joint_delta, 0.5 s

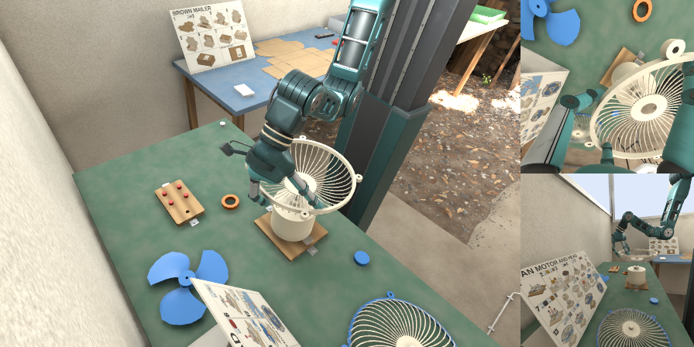R joints -24 8 114 -8 -88 -168, 419 140 999, -10 -2 -99, -98 -17 10, 138, tips 0 -13 154, 96 55 138, -94 54 140. Torso joints 828. Base. Camera 682 478 1479, -41 -60 -69, -85 52 5

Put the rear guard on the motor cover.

R501500500498500504510t500527483i508505492m490506488 B500500498
